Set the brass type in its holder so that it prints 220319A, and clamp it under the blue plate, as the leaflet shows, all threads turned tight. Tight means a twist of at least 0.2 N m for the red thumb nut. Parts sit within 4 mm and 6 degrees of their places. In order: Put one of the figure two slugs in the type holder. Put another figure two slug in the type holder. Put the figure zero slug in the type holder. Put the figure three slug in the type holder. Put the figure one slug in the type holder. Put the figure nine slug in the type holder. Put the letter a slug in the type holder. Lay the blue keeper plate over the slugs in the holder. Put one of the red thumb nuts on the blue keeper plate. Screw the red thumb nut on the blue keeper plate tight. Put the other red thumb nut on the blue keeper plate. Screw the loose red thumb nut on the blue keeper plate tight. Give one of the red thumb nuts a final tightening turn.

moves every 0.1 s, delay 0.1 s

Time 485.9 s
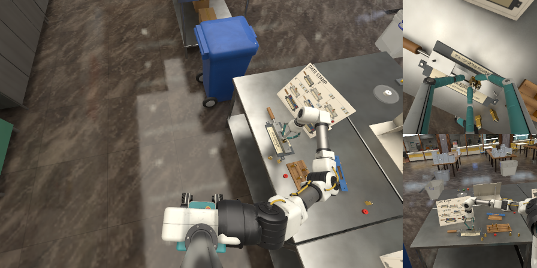C565 R640772371500600500520500402030t500479700i519511699m482511700e628694281

Rt500506500i496497500m504497500
Rm504497500
Rt500506500i496497500m505498500
Rt500506500i496498500m505498500
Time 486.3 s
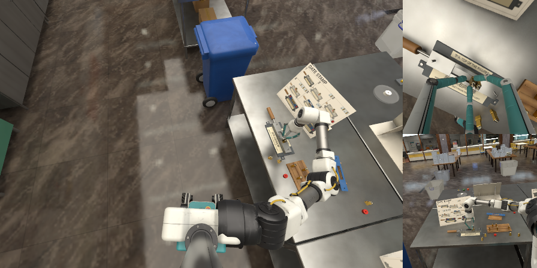C565 R640772371501600500520500402020t500485700i515508699m486508700e628694281

Rt500506500i496498500m501500500
Rt500506500i500501500
Rt500506500i500501500
Rt500506500
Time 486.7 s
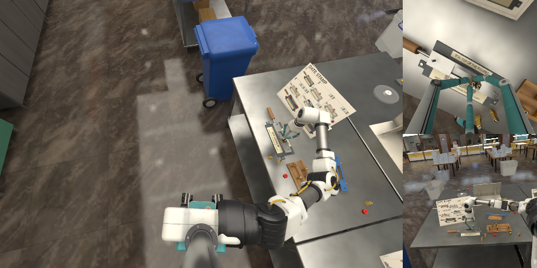C565 R640772371501600500520500402013t500493700i513508700m486508700e628694281

Rt500503498i494496498m507497498
Rt500505497i489493496m512494496
Rt500503497m511494496
Rt500502499i492497498m508497497
